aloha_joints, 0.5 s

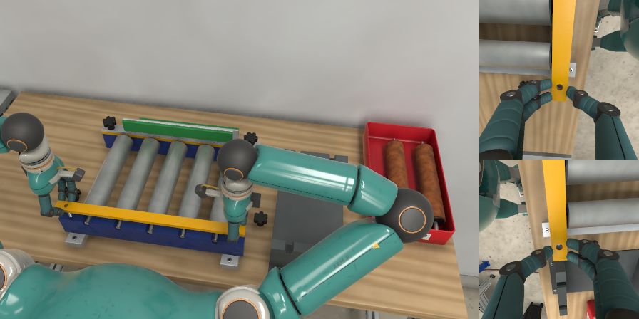R joints 150 87 -71 138 132 -95 88, 304 -180 119, 5 1 -100, 100 -1 5, 18, tips 0 -17 145, 12 18 146, -12 18 146. L joints 151 94 -73 139 -48 98 -99, 304 213 119, 4 0 -100, -100 0 -4, 18, tips 0 18 145, 12 -17 146, -12 -17 146. Torso joints 308. Base. Camera -211 -262 920, 66 10 -74, 15 -99 1
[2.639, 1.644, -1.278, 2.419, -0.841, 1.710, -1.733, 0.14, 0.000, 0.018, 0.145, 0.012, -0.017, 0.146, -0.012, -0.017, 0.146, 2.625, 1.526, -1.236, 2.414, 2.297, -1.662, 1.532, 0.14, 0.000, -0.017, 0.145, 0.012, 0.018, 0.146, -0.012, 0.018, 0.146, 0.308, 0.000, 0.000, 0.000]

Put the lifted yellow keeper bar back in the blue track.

[2.614, 1.653, -1.283, 2.450, -0.864, 1.685, -1.729, 0.03, 0.000, -0.001, 0.137, 0.012, 0.000, 0.140, -0.012, -0.003, 0.140, 2.602, 1.525, -1.245, 2.447, 2.269, -1.640, 1.546, 0.02, 0.000, 0.004, 0.135, 0.012, 0.002, 0.140, -0.012, 0.001, 0.140, 0.308, 0.000, 0.000, 0.000]
